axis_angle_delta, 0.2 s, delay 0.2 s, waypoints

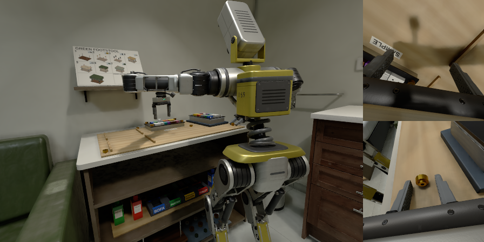R 461 -164 823, -29 85 -44, 95 32 0, 44. L 402 364 926, 0 0 -100, -65 76 0, 110. Base. Camera -634 421 1075, 97 -17 -18, -18 -98 -4

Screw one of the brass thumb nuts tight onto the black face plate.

right position: 0.0 0.0 3.5; rotation: 0.53 0.25 -0.81 0.6
left position: 0.1 -0.1 0.0; rotation: 0.51 -0.05 -0.86 0.4
base: 0.0 0.0 0.0
